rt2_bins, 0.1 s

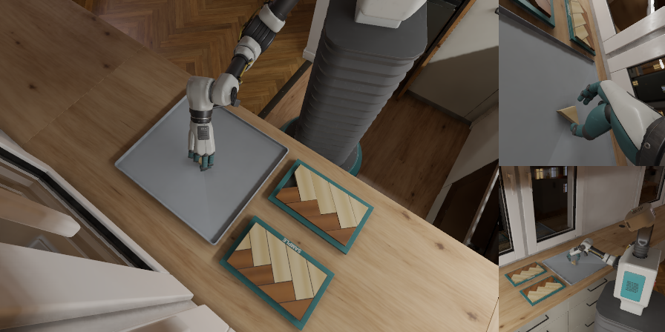R 541 -454 45, 15 -26 -95, 89 45 2, 49, tips 15 15 124, 24 79 126, 6 79 125, -10 40 66, -21 39 60. Base. Camera 883 -207 851, -39 -11 -91, -24 97 -1

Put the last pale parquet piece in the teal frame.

0 128 128 124 128 128 128 146 128 129 128 128 126 128 128 126 128 128 128 128 128 128 128 128 128 128
